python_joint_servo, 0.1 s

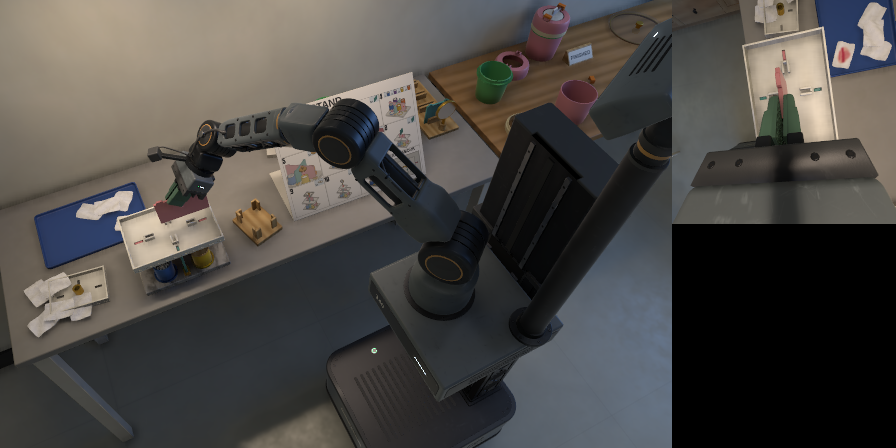R joints 54 44 79 -127 -42 -89, 506 -445 227, 67 -2 -74, -3 -100 0, 4. Torso joints 535. Base. Camera 551 418 1219, -28 -52 -81, -89 46 1
arm.servo_j([0.943, 0.768, 1.381, -2.210, -0.725, -1.552])
arm.gripper.move(0.004)
torso.move(0.535)
base.move(0.000, 0.000, 0.000)

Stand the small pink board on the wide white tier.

arm.servo_j([0.901, 0.859, 1.270, -2.218, -0.708, -1.509])
arm.gripper.move(0.000)
